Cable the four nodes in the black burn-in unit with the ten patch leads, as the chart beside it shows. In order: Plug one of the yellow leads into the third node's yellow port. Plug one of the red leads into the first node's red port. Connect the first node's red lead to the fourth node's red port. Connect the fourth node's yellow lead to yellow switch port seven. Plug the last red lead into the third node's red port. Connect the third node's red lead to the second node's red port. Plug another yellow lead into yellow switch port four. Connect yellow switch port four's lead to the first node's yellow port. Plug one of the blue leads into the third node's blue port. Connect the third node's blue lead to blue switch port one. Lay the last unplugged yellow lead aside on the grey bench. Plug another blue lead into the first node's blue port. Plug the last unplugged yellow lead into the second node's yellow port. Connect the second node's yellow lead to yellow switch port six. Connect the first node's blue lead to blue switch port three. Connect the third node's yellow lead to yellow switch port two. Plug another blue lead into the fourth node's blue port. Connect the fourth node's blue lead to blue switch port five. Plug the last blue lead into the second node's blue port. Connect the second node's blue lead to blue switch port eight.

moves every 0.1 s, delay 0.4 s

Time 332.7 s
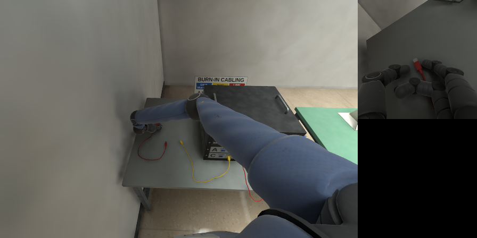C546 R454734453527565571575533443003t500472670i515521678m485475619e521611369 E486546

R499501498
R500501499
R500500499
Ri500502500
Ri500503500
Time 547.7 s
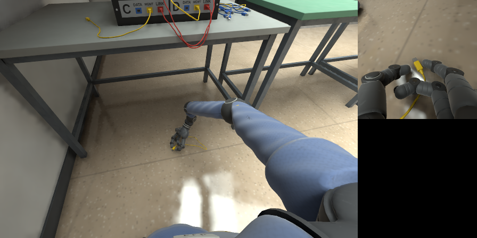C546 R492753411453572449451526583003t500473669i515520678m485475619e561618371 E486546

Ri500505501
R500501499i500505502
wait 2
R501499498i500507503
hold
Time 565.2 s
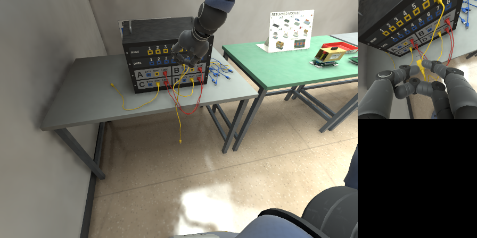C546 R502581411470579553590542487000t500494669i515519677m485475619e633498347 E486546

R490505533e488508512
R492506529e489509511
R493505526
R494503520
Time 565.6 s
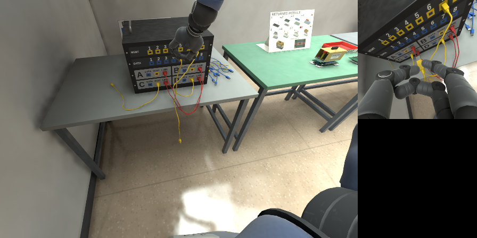C546 R499583426471579553590542487000t500494669i515519677m485475619e627500352 E486546

R495501514
R496500511
R496501510
R496501510
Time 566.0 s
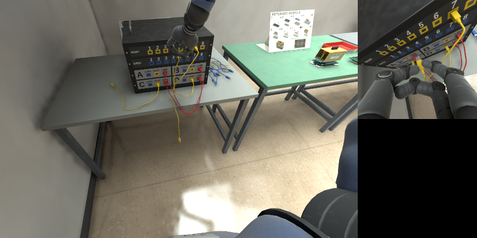C546 R496586439471579553590542487000t500494669i515519677m485475619e621502357 E486546

R496502509
R497501508
R498499505
hold
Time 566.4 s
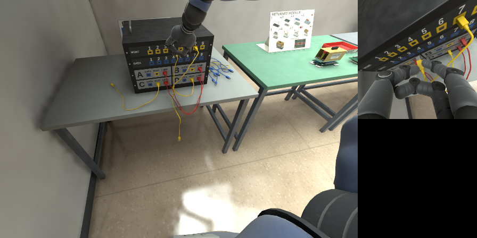C546 R494587445470579554590542487000t500494669i515519677m485475619e619503359 E486546

R499498499
hold
R499499499
hold
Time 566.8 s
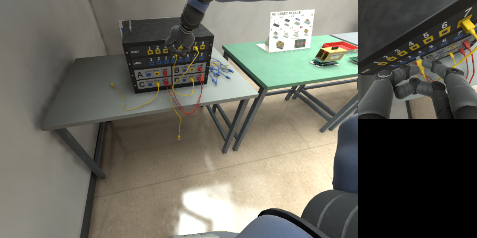C546 R493588449470579554590542487000t500494669i515519677m485475619e617504361 E486546

hold
hold
hold
hold
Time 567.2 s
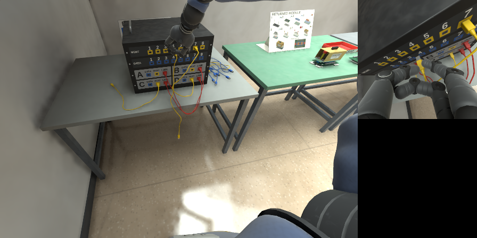C546 R493588450470579554590542487000t500494669i515519677m485475619e617504361 E486546

hold
hold
hold
hold
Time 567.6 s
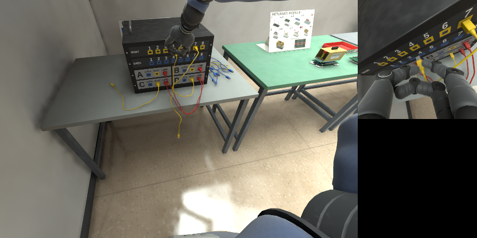C546 R493588450470579554590542487000t500494669i515519677m485475619e617504361 E486546

hold
hold
hold
hold
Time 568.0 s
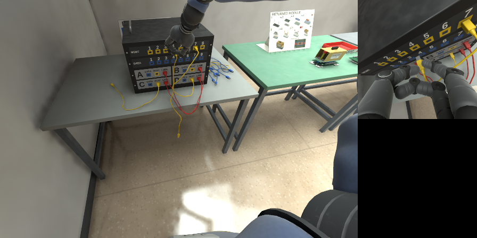C546 R493588450470579554590542487000t500494669i515519677m485475619e617504361 E486546

hold
hold
hold
hold
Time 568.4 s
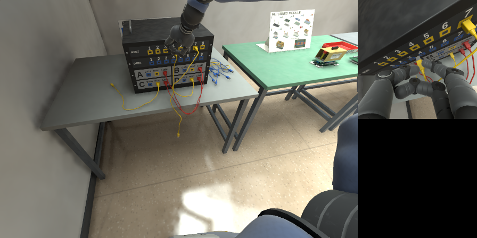C546 R493588450470579554590542487000t500494669i515519677m485475619e617504361 E486546

hold
hold
hold
hold
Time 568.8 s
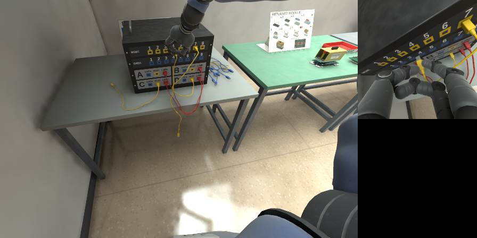C546 R493588449470579554590542487000t500494669i515519677m485475619e617504361 E486546

hold
R498498503
R497498508499500501500
R496498511e495501503
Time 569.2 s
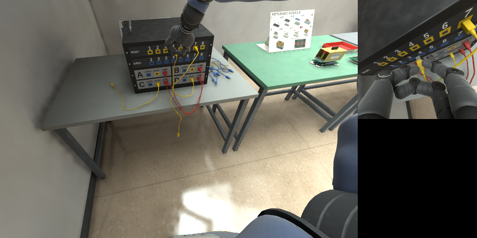C546 R493588450470579554590542487000t500494669i515519677m485475619e617504361 E486546

R497497510
R497497505
hold
hold
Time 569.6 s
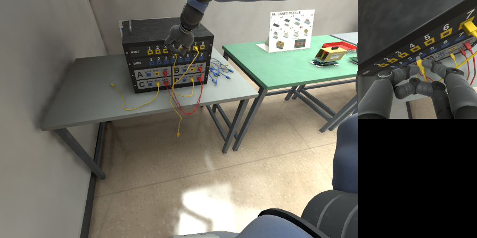C546 R493588451470579553589543487000t500494669i515519677m485475619e616505361 E486546

hold
hold
R499498499
hold
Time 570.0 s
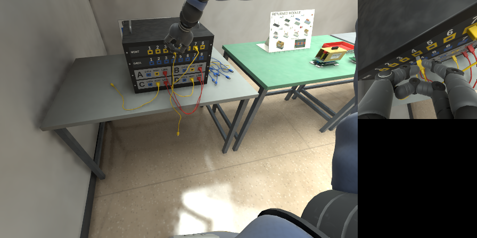C546 R492588454470579553589543487000t500494669i515519677m485475619e614504362 E486546

R499498498
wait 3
R499498499
R499498500500501501500
R499498501
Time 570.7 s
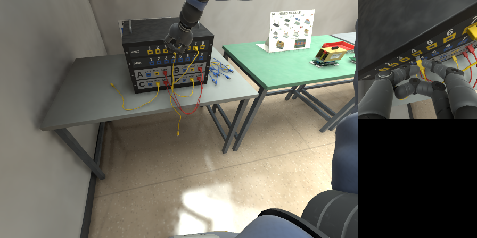C546 R492588454470579553589543487000t500494669i515519677m485475619e614504362 E486546

R499499502499500500500
R498499501499500500500
R498498501
R499498501
R500498501500500502500
R500498500500500503500
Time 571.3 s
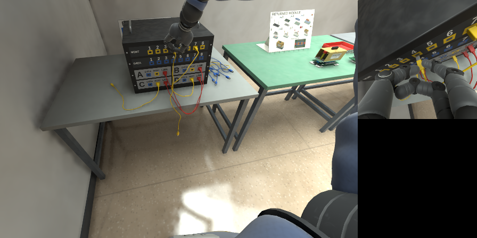C546 R492588455469579553589544486000t500494669i515519677m485475619e614504362 E486546

R499498500
R498498500
R498499501501500498500
R498499500501500496500
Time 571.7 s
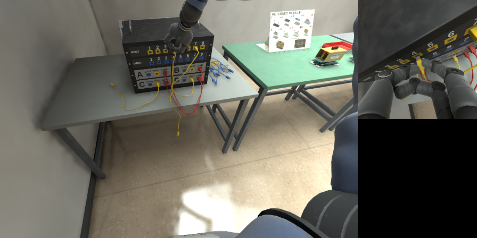C546 R491588456469579552588545486000t500494669i515519677m485475619e615505362 E486546

R498498500501500495500
R498499500501500496500
hold
R500499500500500501500
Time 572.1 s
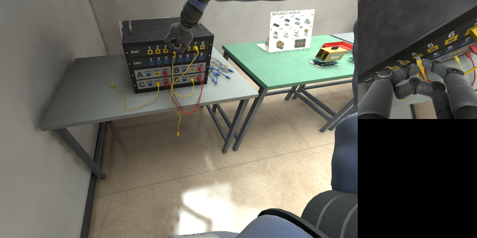C546 R491588457468579553588545486000t500494669i515519677m485475619e614505363 E486546

R500499500499500503500
R500499500499500503500
hold
hold
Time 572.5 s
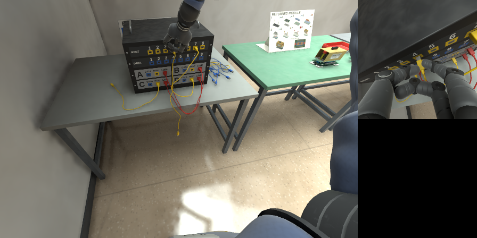C546 R491588457472580554590541486000t500494669i515519677m485475619e611503363 E486546

hold
R498499502
R497499503
hold
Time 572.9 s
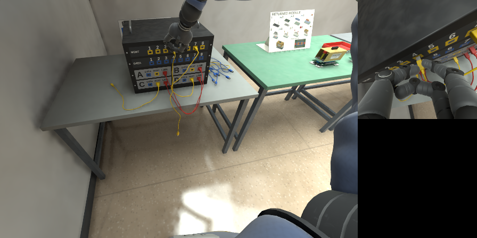C546 R491588457469579553589544486000t500494669i515519677m485475619e613505363 E486546

R498499501
hold
hold
R499498503
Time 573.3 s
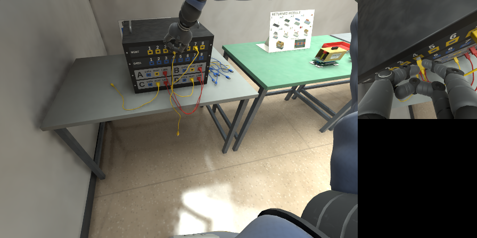C546 R491588458469579553589544486000t500495669i515519677m485475619e612505364 E486546

R498498505
hold
hold
hold
R499499504
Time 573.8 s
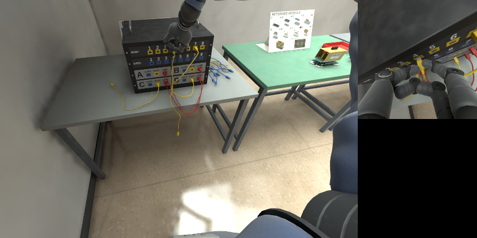C546 R490588458470579553589543486000t500495669i515519677m485475619e612505364 E486546

R498499506
hold
hold
hold
R500499498
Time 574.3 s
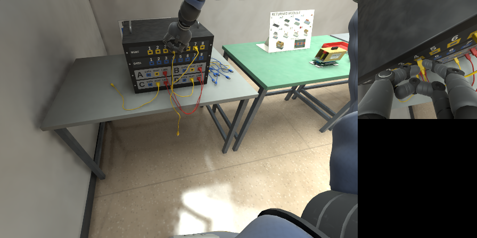C546 R490588459470579553589543486000t500495669i515520677m485475619e611505364 E486546

R500499495
R500499495
hold
hold
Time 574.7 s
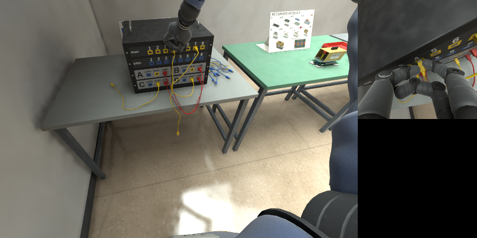C546 R490588460470579553589543486000t500495669i515520677m485475619e611505364 E486546

Rt500499498i500500499
Rt500489500i500512501
Rt500489500i500513501
Rt500489499i500515501
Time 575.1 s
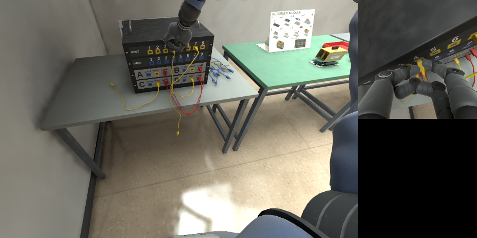C546 R490588459469579553589544486000t500495669i515520677m485475619e612505363 E486546

Rt500496500i500503501
Rt500500501i500496500
Rt500502500i500493500
Rt500502500i500495500
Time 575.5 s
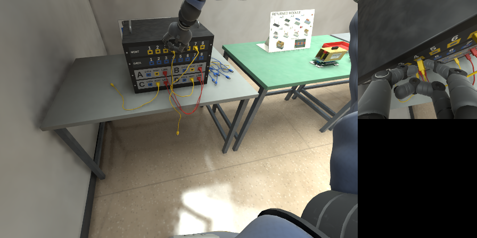C546 R490588458469579553589544486000t500487669i515528677m485475619e612505363 E486546

hold
hold
R499500497504504499500
R498501496508509497500
